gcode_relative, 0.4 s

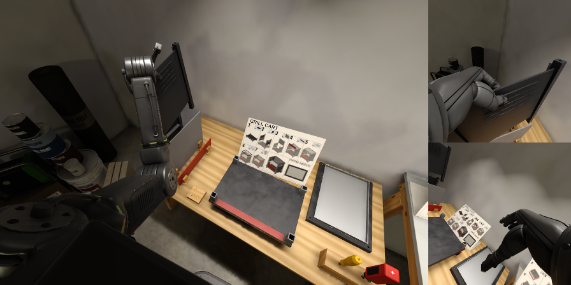R 402 -418 504, 38 35 -86, 82 29 49, 81, tips 13 -10 103, 18 89 104, 3 90 105, -11 90 102, -24 88 86. L 606 476 621, 73 -6 -68, -9 -100 -1, 0, tips 12 -32 104, 17 -42 105, 2 -41 103, -11 -40 102, -23 -39 91. Base. Head 24 49. Camera 127 35 959, 60 26 -75, 40 -91 0

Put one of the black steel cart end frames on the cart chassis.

T2 G91 G1 X0.3 Y0.0 Z-0.2
M100 (base) -12.9 -88.6 1.3
